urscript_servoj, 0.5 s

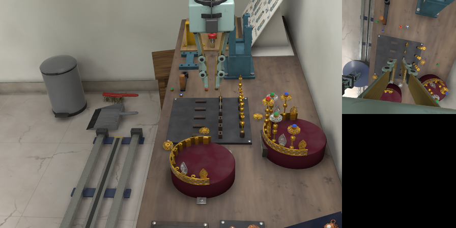R joints -43 49 98 -1 34 -50, 624 545 140, -1 -2 -100, 100 5 -1, 18. Torso joints 229. Camera 657 -476 730, -13 81 -57, 99 11 -8
servoj([-0.7448, 0.8559, 1.7135, -0.0091, 0.5918, -0.8653])
rq_move(229)
set_torso([0.229])

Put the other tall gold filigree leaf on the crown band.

servoj([-0.7875, 0.9568, 1.5460, -0.0022, 0.6352, -0.7828])
